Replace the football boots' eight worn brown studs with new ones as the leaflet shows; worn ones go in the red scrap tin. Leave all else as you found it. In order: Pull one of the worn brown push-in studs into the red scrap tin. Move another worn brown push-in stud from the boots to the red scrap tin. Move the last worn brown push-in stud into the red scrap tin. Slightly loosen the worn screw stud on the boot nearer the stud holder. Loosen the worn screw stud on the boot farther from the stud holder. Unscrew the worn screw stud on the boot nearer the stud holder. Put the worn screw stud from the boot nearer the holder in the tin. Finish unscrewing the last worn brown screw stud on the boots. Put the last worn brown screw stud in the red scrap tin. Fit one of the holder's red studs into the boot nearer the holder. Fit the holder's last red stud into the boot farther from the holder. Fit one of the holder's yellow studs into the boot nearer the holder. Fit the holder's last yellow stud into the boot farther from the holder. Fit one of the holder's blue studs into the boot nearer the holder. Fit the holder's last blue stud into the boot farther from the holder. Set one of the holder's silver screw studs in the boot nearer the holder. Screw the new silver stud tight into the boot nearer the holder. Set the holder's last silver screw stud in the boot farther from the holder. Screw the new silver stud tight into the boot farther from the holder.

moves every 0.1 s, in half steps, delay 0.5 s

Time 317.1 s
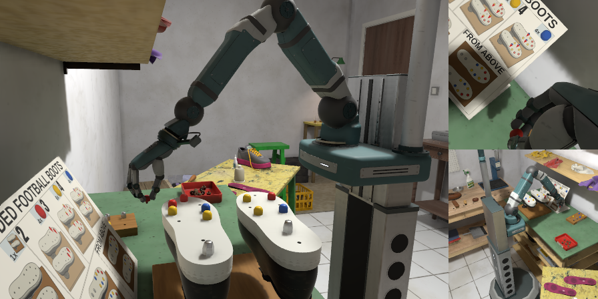C511 R453568445499600500407499463009t515535624i524559625m506559626e535452482

R604454470501482498500
R604456468500480500500
R605458466500478500500
R602462461501478498500
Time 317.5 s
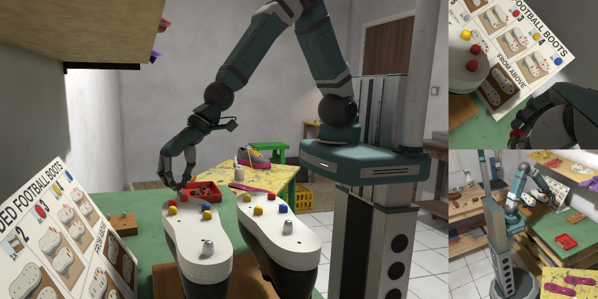C511 R473558439499600500412499453009t515535624i524559625m506559626e551442484

R590474455501478498500
R571486449501480498500
R547498450501484498500
R526504458501488498500
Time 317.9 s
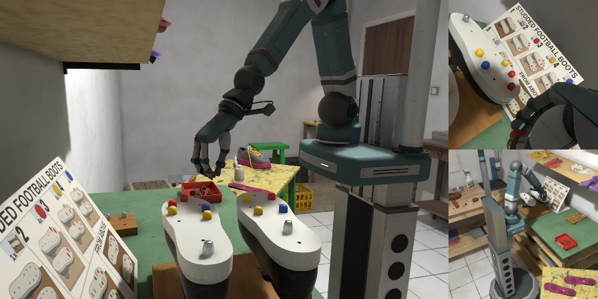C511 R494549433499600500419499442009t516534624i524558625m506558625e568435490

R513504473
R506502487498498499500t500511497i499496499m500495498
hold
hold
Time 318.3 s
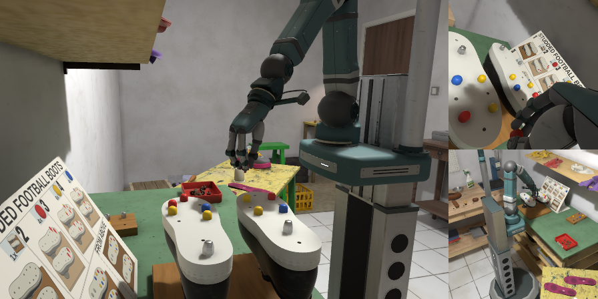C511 R511543425499600500429500430009t516534624i524558625m506558625e578433495

R503518499
R503536499
R502544501
R500538500
